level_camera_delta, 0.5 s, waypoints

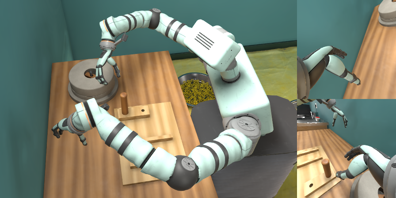R -145 836 870, 41 79 -45, -74 0 -67, 50, tips 13 8 104, 18 70 105, 3 71 105. L -245 808 567, -2 100 -1, 92 1 -38, 80, tips 13 7 104, 18 -86 105, 3 -86 105. Base. Camera 1012, 0 74 67, 100 0 0

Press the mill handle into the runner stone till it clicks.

R522533472500501499501t500500500i500500500m500500500 L499494463501488498500t500500500i500500500m500500500 B500500500
